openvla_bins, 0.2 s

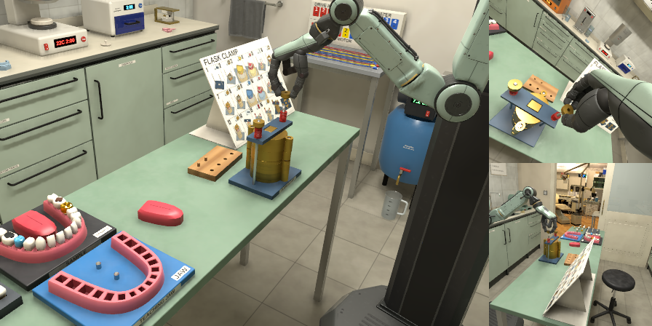R 112 -195 1193, -6 88 48, -85 -30 44, 20, tips 19 35 148, 31 74 150, 8 74 150, -13 51 68. Base. Camera 1489, 6 -88 -48

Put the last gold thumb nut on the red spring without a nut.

127 131 129 128 128 128 11 128 128 128 128 128 128 128 128 128 128 128 128 128 128 128
